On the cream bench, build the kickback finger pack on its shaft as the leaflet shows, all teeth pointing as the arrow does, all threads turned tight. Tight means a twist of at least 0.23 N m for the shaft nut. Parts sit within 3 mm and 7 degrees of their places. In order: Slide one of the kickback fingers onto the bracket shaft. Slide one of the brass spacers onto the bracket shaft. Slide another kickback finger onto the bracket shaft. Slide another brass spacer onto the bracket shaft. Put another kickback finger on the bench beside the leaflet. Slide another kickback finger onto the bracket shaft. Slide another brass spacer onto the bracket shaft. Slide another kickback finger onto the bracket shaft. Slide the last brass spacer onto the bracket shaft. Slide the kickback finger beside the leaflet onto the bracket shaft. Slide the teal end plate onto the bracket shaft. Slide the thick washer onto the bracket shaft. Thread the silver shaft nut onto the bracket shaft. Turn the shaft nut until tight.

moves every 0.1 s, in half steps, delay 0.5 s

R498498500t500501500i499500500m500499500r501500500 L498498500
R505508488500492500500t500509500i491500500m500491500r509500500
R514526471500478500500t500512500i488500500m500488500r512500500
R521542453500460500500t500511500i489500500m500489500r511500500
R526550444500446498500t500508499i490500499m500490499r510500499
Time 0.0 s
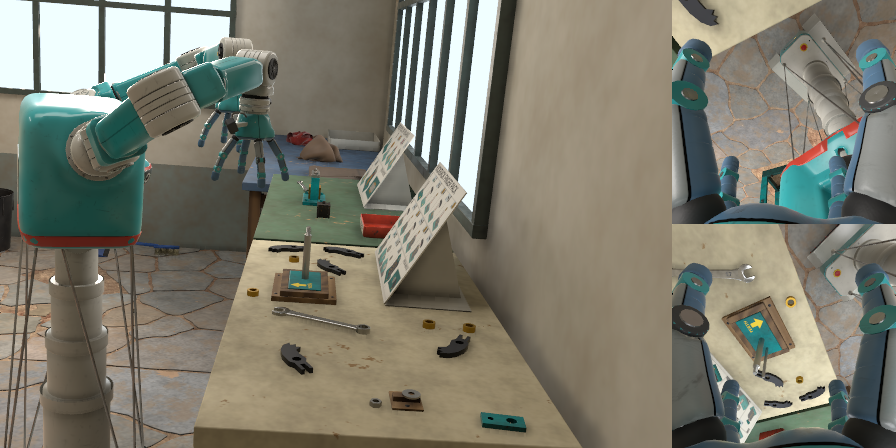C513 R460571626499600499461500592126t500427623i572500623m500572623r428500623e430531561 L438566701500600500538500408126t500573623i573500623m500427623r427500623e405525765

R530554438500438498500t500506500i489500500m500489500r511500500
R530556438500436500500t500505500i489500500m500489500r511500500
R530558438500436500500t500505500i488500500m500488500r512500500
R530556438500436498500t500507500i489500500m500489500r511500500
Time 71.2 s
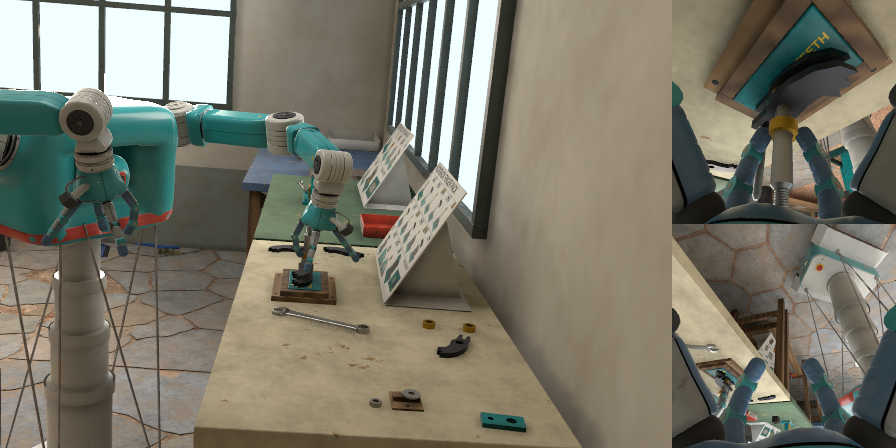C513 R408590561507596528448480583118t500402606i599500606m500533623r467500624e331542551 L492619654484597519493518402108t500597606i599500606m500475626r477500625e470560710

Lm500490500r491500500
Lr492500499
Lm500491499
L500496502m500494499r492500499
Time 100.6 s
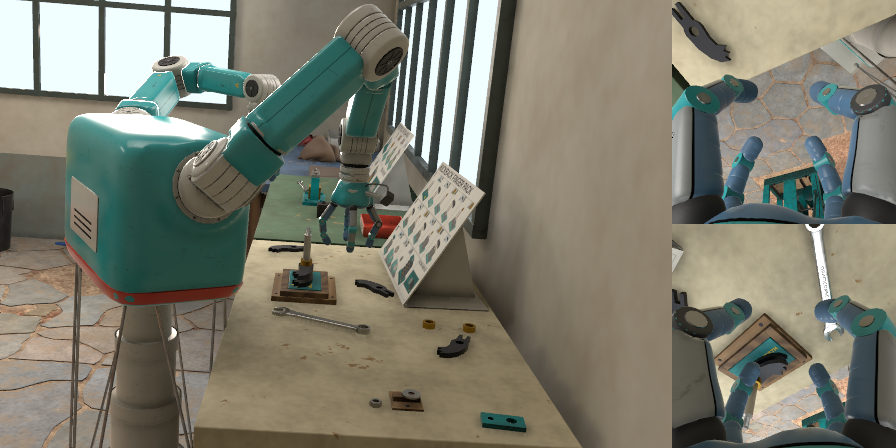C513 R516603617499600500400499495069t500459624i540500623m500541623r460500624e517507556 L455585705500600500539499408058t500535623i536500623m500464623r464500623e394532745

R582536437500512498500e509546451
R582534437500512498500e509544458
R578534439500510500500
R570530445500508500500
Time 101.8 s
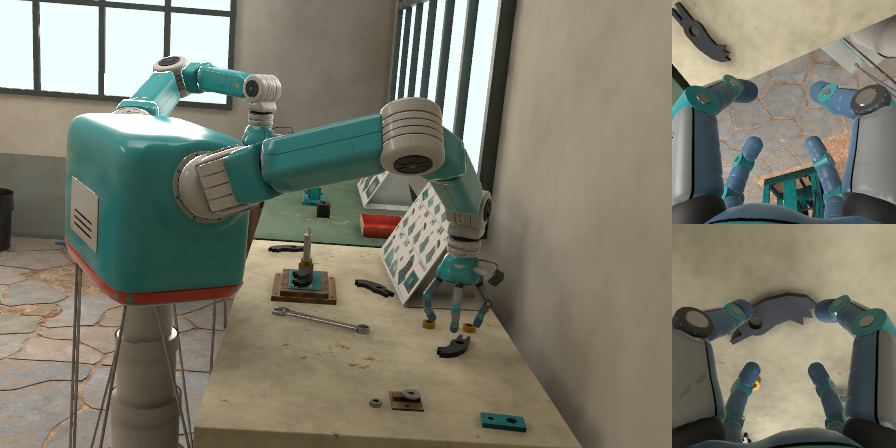C513 R564625581500600500401500516067t500460624i540500623m500540623r460500624e528535528 L455585705500600500539500408058t500535623i536500623m500464623r464500623e394532745

R472494492500504500500
R469494490498506500500
R472496492
R484498495500502500500
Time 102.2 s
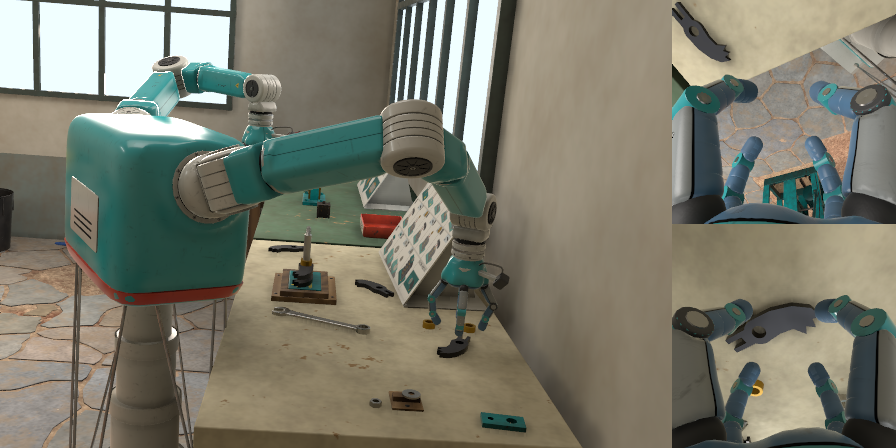C513 R564625581500600500401500517067t500460624i540500623m500540623r460500624e528535528 L455585705500600500539500408058t500535623i536500623m500464623r464500623e394532745

R494498498
hold
hold
R498518500
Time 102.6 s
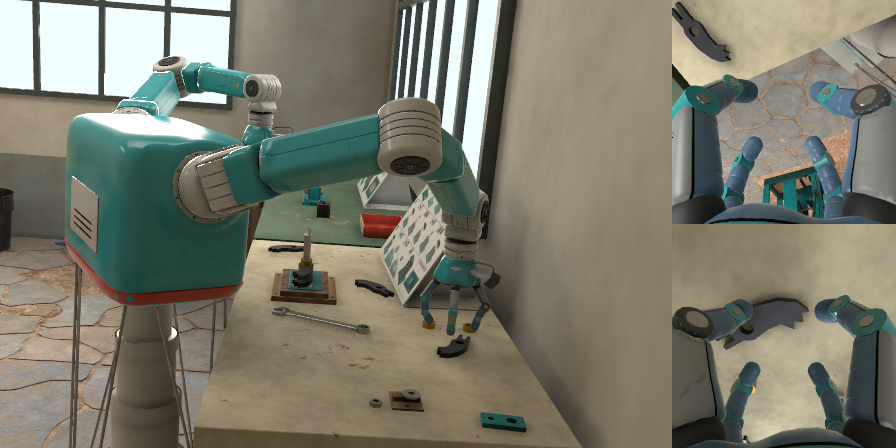C513 R559624580500600500402500520067t500460624i540500623m500540623r460500624e526533525 L455585705500600500539500408058t500535623i536500623m500464623r464500623e394532745

R498540500
R498550498
R500548498
R498540498
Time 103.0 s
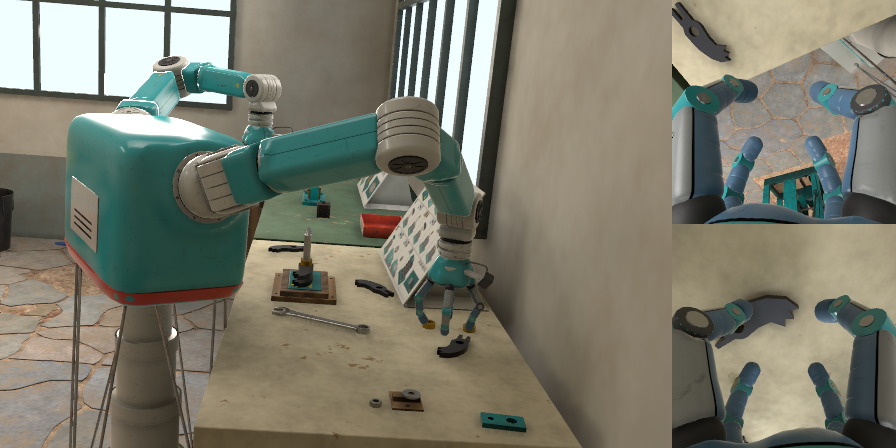C513 R558624579500600500402500521067t500460624i540500623m500540623r460500624e526533524 L455585705500600500539500408058t500535623i536500623m500464623r464500623e394532745

R498528500
R500512500
R500502500
hold
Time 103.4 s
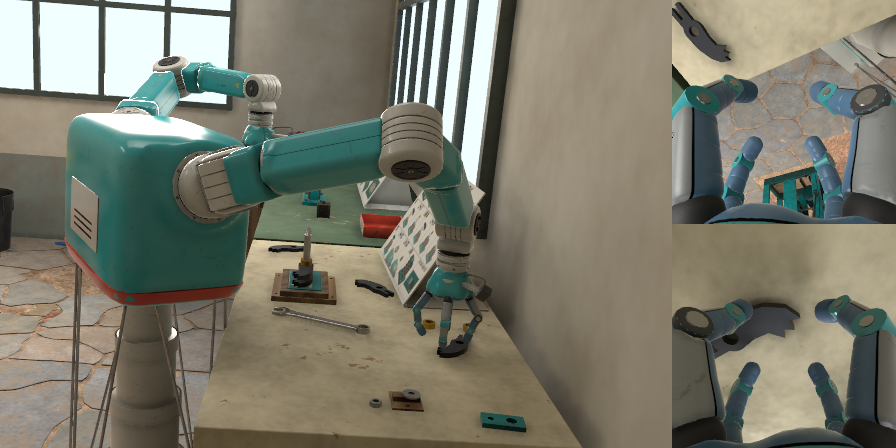C513 R557633579500600500402500521067t500460624i540500623m500540623r460500624e529537527 L456585705500600500539500408058t500535623i536500623m500464623r464500623e394532745

hold
R500500498i499500500
Rm500499500
R500498500r500500499
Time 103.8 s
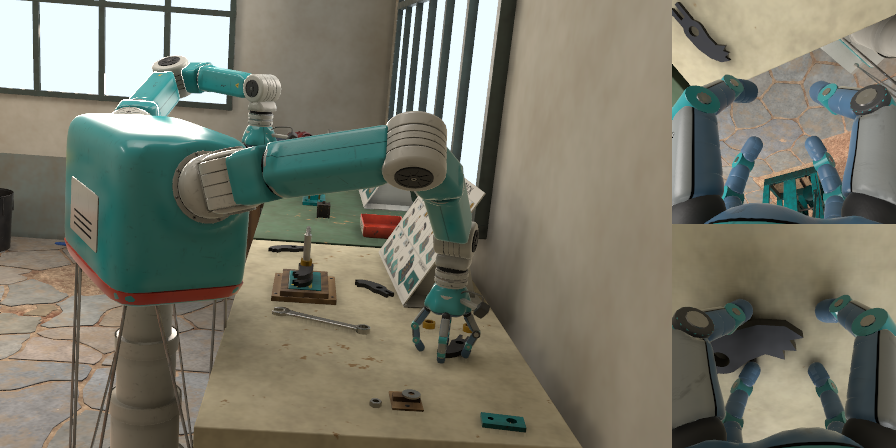C513 R557638579500600500402500521067t500460624i540500623m500540623r460500623e530539528 L455585705500600500539499408058t500535623i536500623m500464623r464500623e394532745

R500498500
hold
hold
Rt500506500i495500500m500495500r504500501
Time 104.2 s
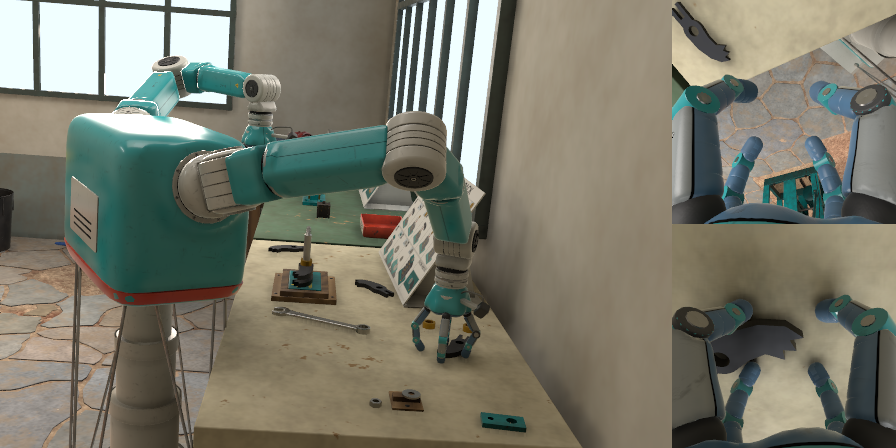C513 R557638579500600500402500521067t500460624i540500623m500540623r460500623e530539528 L455585705500600500539499408058t500535623i536500623m500464623r464500623e394532745

hold
Rt500506499i495500500m500495500r505500500
Rt500506499i495500500m500495500r505500500
Rt500506500i495500500m500495500r505500500
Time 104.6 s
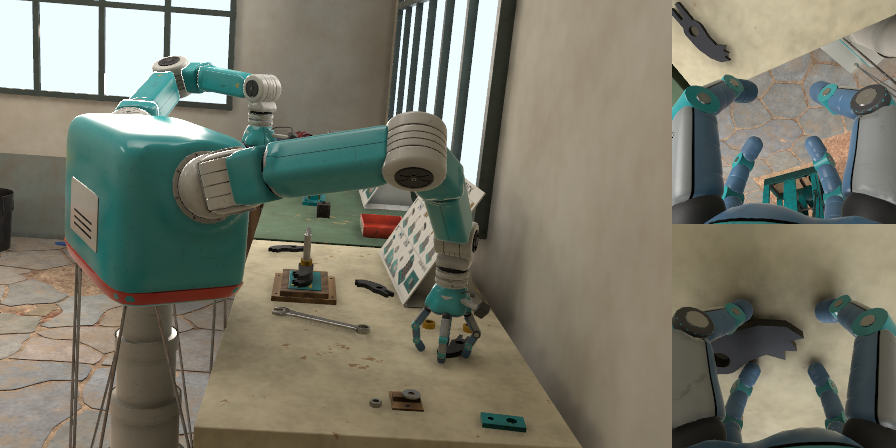C513 R558638579500600500402500521067t500460624i540500623m500540623r461500623e530539528 L455585705500600500539499408058t500535623i536500623m500464623r464500623e394532745

Rt500500501i495500500m500495500r505500500
Rt500498500i495500500m500495500r505500500
Ri495500500m500495500r505500500
Ri495500500m500495500r505500500
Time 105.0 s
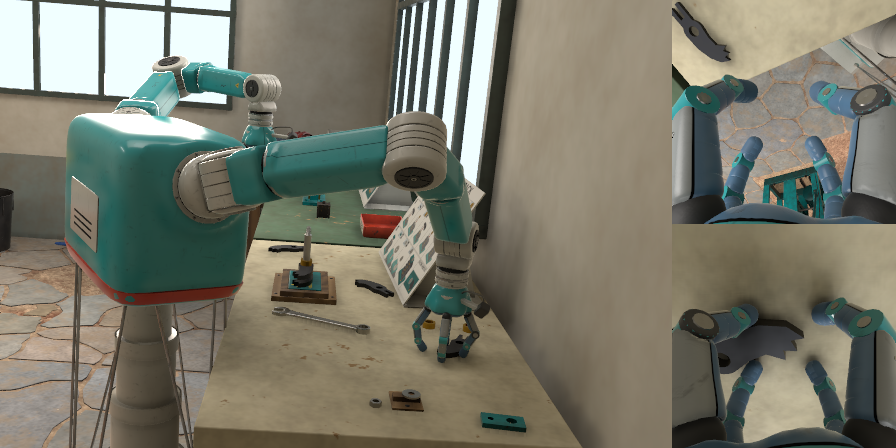C513 R558638579500600500402500521057t500466623i536500623m500536623r465500623e530539528 L455585705500600500539500408058t500535623i536500623m500464623r464500623e394532745

Ri495500500m500495500r506500500
Ri495500500m500495500r506500500
Ri495500500m500495500r506500500
Ri495500500m500495500r506500499
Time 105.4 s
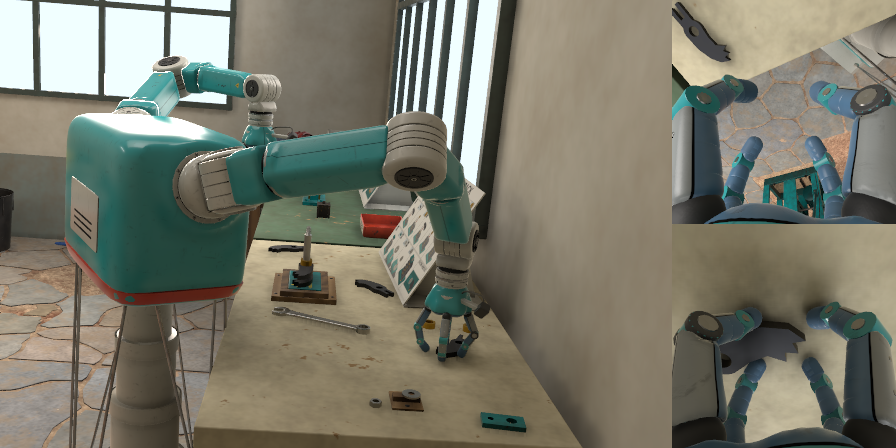C513 R558638579500600500402500521050t500467624i531500623m500530623r469500623e530539528 L455585705500600500539499408058t500535623i536500623m500464623r464500623e394532745

Ri495500500m500495500r507500499
Ri495500500m500495500r507500499
Ri500500499m500495500
Ri501500500m500495500r507500500
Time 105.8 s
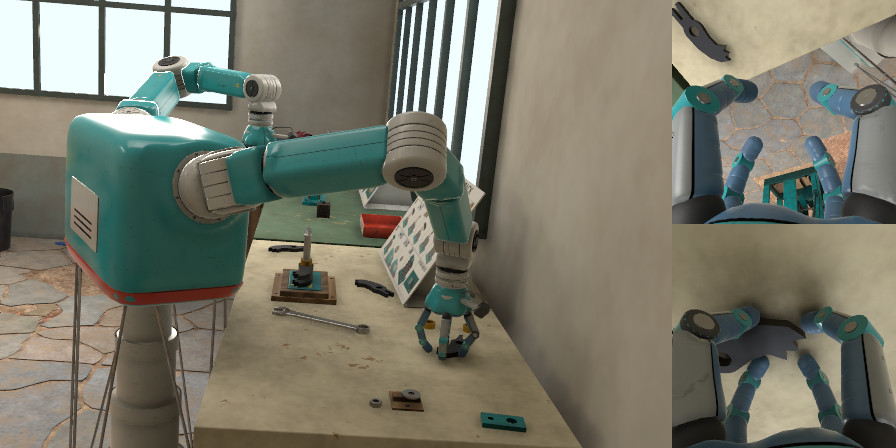C513 R558638579500600500402500520046t500466623i525500623m500525623r474500624e530539528 L455585705500600500539499408058t500535623i536500623m500464623r464500623e394532745

Rm500494500
Rm500494500r507500499
Rm500494500r508500499
Rm500494500r509500499
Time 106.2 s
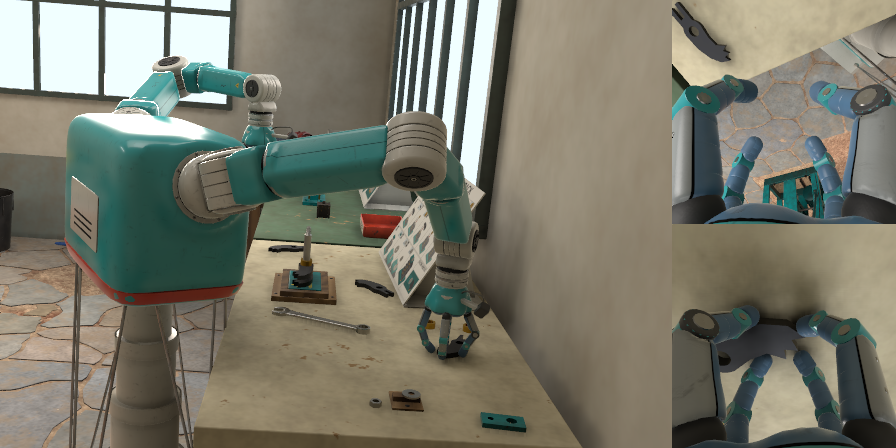C513 R558638579500600500402500520041t500465623i522500624m500519623r477500624e530539528 L455585705500600500539499408058t500535623i536500623m500464623r464500623e394532745

Rm500494500
Rm500499499r509500498
Rt500501500r510500498
Ri498500499m500498498r506500498
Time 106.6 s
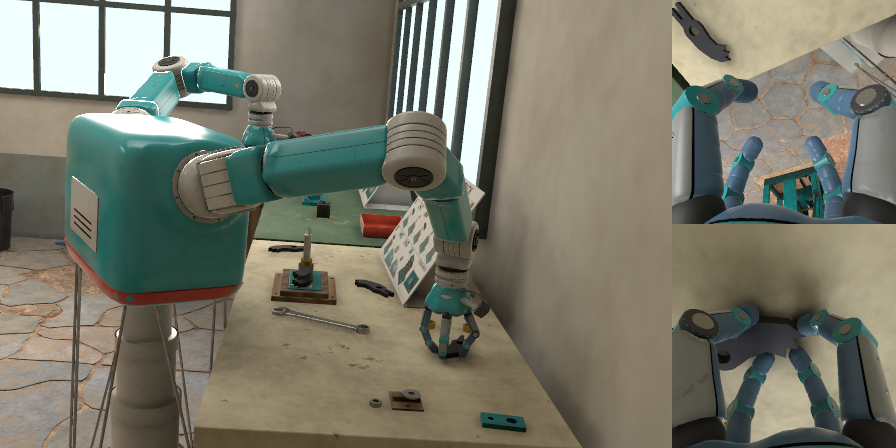C513 R558638579500600500402500520035t500465623i524500624m500513624r480500625e530539528 L455585705500600500539499408058t500535623i536500623m500464623r464500623e394532745

Rt500510498i486500495m500485493r516500492
Rt500519494i475500487m500475485r526500483
Rt500525490i468500481m500470478r533500476
Rm500472479
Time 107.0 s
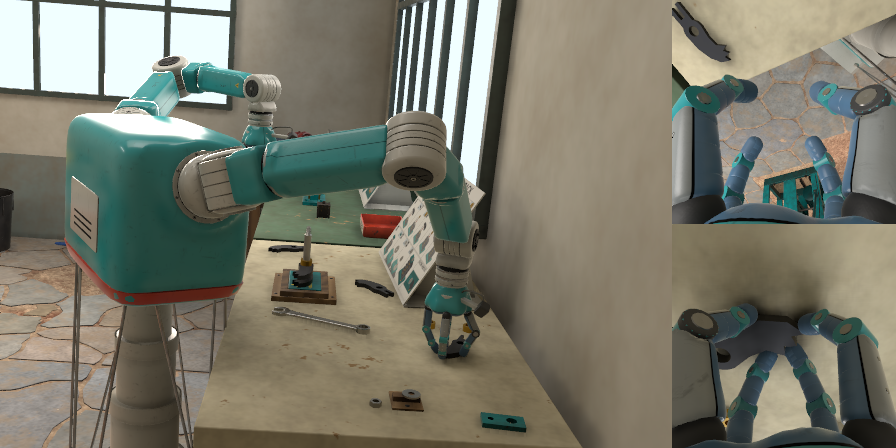C513 R558637580500600500402500521033t500464624i524500624m500510624r483500625e530539528 L455585705500600500539499408058t500535623i536500623m500464623r464500623e394532745

hold
Rt500523491m500473480
hold
hold
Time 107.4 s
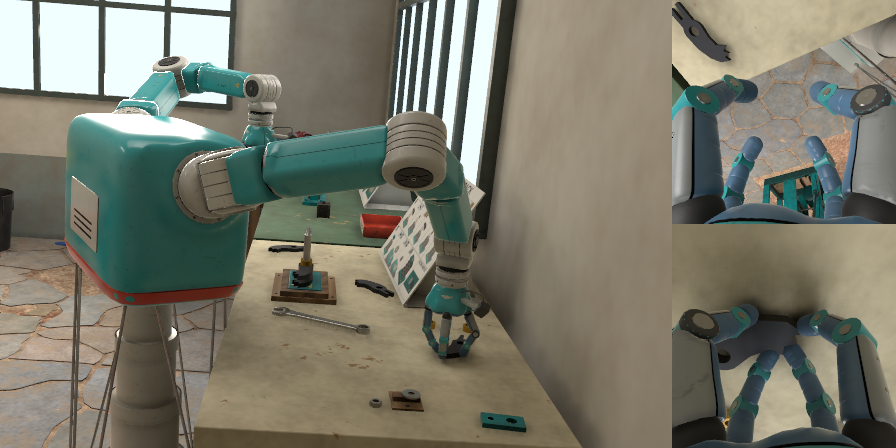C513 R558638579500600500402500521029t500465623i522500623m500507623r485500624e530539528 L455585705500600500539499408058t500535623i536500623m500464623r464500623e394532745

R498482498
R496464500
R485444513500498500500
R470434526500496500500
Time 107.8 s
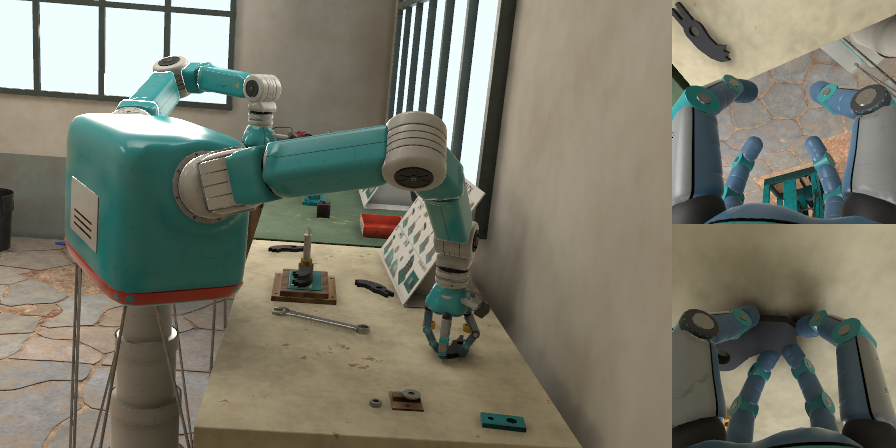C513 R558638579500600500402500521028t500466623i522500623m500507623r485500624e530539528 L455585705500600500539499408058t500535623i536500623m500464623r464500623e394532745

R449432543500492498500
R432436556502488498500
R426442563502488500500e496468528
R424448565500488500500e497464538
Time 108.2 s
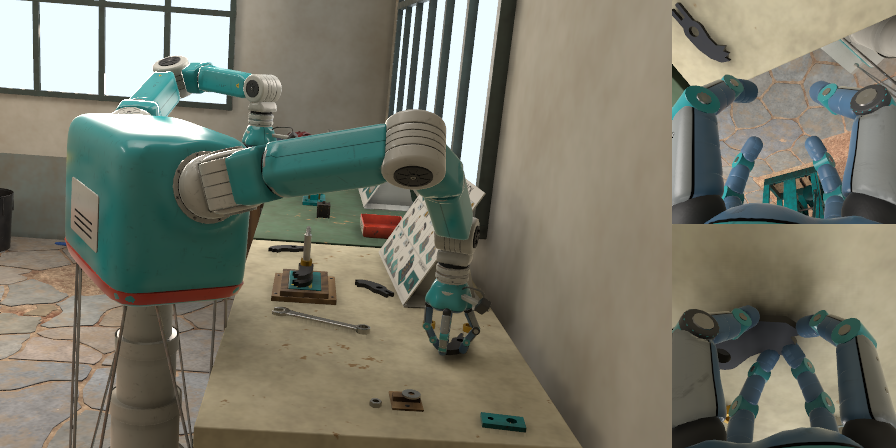C513 R557633579499600500402500521028t500466623i522500623m500507623r485500624e528536527 L456585705500600500539500408058t500535623i536500623m500464623r464500623e394532745

R422450565500488500500i470499482m500474481r532499477e499466544
R422452565502488500500e499468548
R419454567502488500500e498466556
R419456567500488500500i470499483r532499477
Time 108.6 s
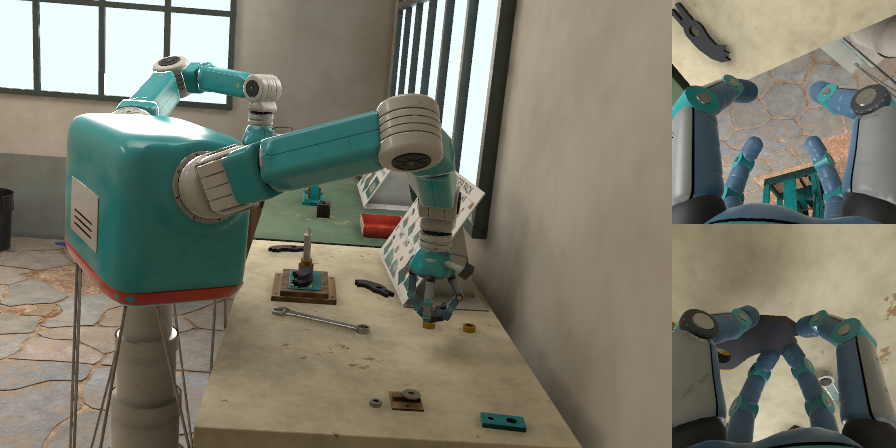C513 R546620589500600500401500514028t500466623i522500623m500507623r485500624e527530529 L456585705500600500539500408058t500535623i536500623m500464623r464500623e394532745

R419456567500488500500i470499483r532499477
R419458567502488500500i470499482r532499476
R419460567502488500500i470499482r532499476
R419462569502488500500i470498482r532499476e479468579
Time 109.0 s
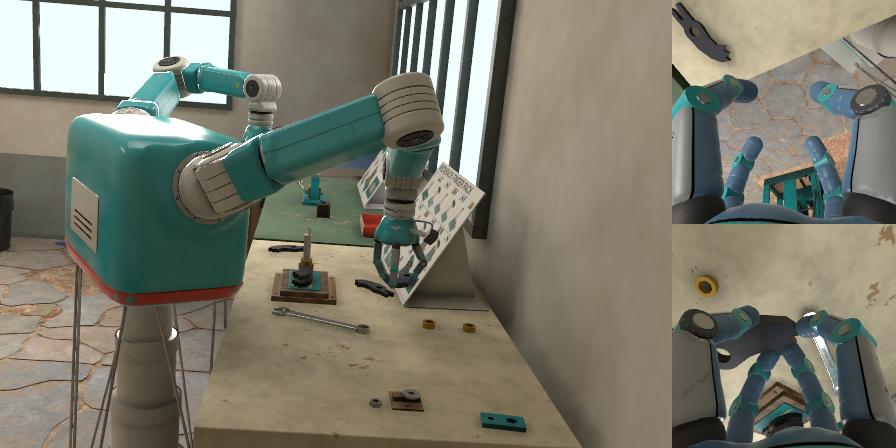C513 R529610603500600501400500505028t500466623i522500623m500507623r485500624e526522540 L456585705500600500539500408058t500535623i536500623m500464623r464500623e394532745

R419464569502488500500i470498482r532498476e473470580
R417464569502488500500i470498483r532498477e469474580
R417468569502488500500i470498483r532498477
R417474569502488500500i470498483m500475482r532498477
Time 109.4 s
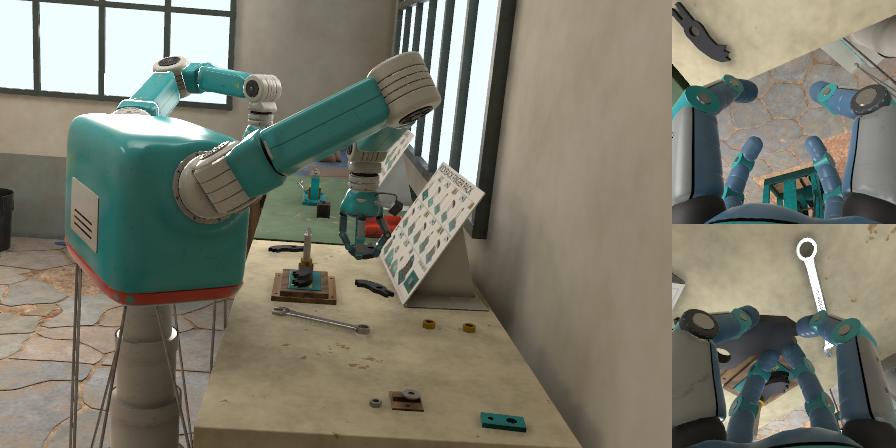C513 R512602618500600501400500496028t500466623i522500623m500507623r485500624e524516555 L456585705500600500539500408058t500535623i536500623m500464623r464500623e394532745

R419484567502488500500i470498483r532498477
R428494561502490500500i470498483r532498477
R447512545500492500500i470498482r532498476
R466524528i470498482r532498476
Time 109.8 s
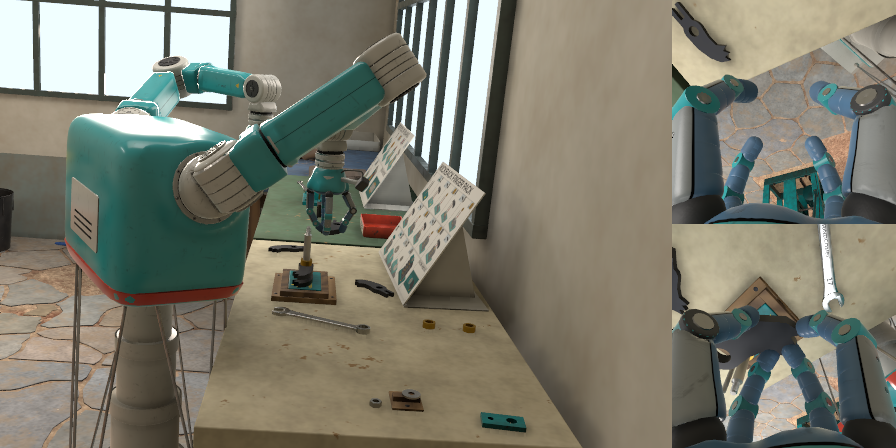C513 R494595633500600501401501487028t500466623i522500623m500507623r485500624e517510573 L456585705500600500539500408058t500535623i536500623m500464623r464500623e394532745

R483518513502498500500i470498482r532498476
Ri470498482r532498476
R500498498i470498482r532498476
Rt500523490i470498482r532498476
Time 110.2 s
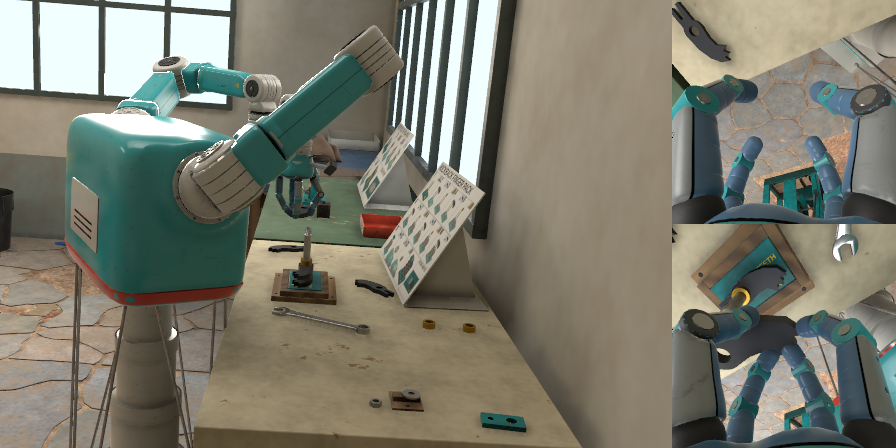C513 R478593647500600502402501479028t500466623i522500623m500507623r485500624e510510589 L455585705500600500539500408058t500535623i536500623m500464623r464500623e394532745

Ri470498482r532498476
Ri470497482r532498476
R506496494t500523491i470497482r532498476
R523496487504500500500i470497482r532498476
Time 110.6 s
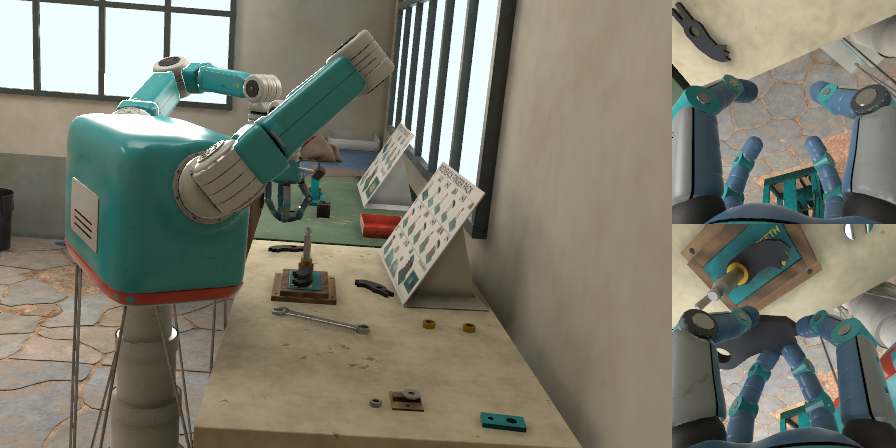C513 R475596649500600502403501478028t500466623i522500623m500507623r485500624e509511592 L456585705500600500539500408058t500535623i536500623m500464623r464500623e394532745

R535496482i470497482m501475483r532497476
R541496481504500500500i470497482m501475483r532497476
R533502486504500498500i470497482r532497476
R519510491i470497482m501475482r532497476
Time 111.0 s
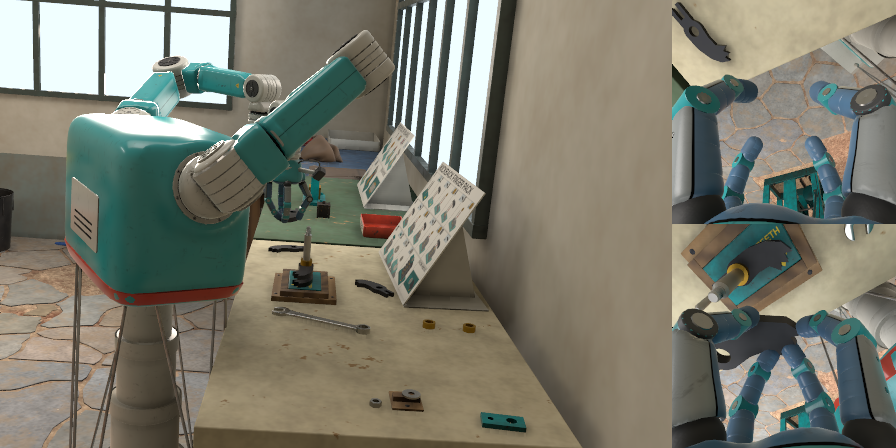C513 R475597649500600502403501478028t500466623i522500623m500507623r485500624e509511591 L455585705500600500539499408058t500535623i536500623m500464623r464500623e394532745

R506516496i470497482m501475482r532497476
R500518498i470497482m501475482r532497476
R498518500i470497482m501475482r532497476
R498518500i470497482m501475482r532497476
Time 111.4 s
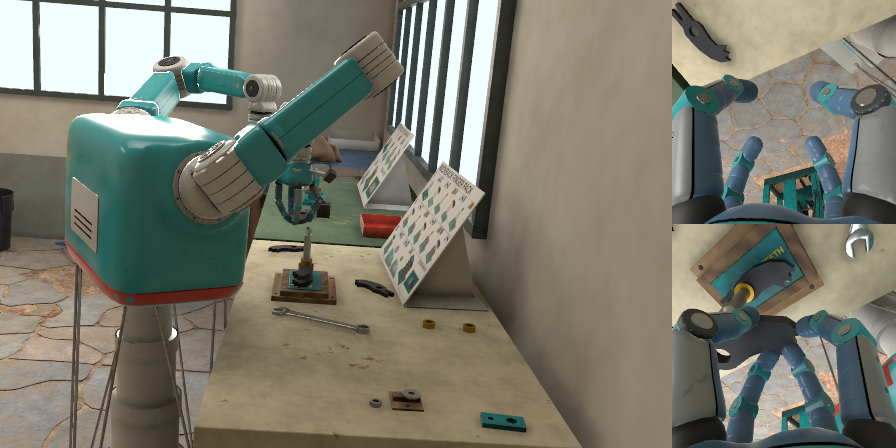C513 R483597646500600504402501478028t500466623i522500623m500507623r485500624e514512585 L456585705500600500539499408058t500535623i536500623m500464623r464500623e394532745

R498518500i470497482m501475482r532497476
R500516498i470497482m501475482r533497476
R500514498i470497482m501475482r533497476
R498512500i470497482m501475482r533497476
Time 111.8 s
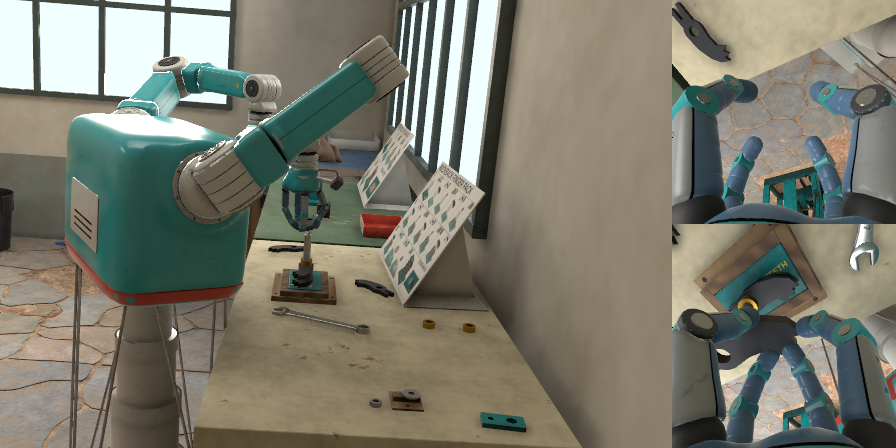C513 R485601646500600505403501478028t500466623i522500623m500507623r485500624e515513586 L456585705500600500539499408058t500535623i536500623m500464623r464500623e394532745

R498518500i470497482m501475483r533497476
R498528500i470497482m501476483r533497476
R498538500i470497482m501476483r533497476
R500546500i470497482m501476483r533497476e499518522
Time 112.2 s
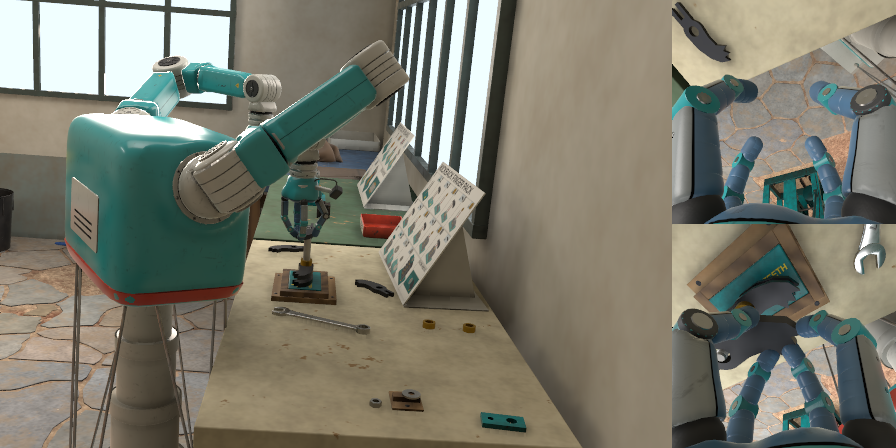C513 R485605646500600505403501478028t500466623i522500623m500507623r485500624e516515588 L456585705500600500539499408058t500535623i536500623m500464623r464500623e394532745

R500544500i470497482m501476483r533497476e499518522
R500532500i470497482m501476483r533497476e501516516
R500518500502500500500i470497482m501476483r533497476e501510510
R500506500i470496482m501476483r533497476
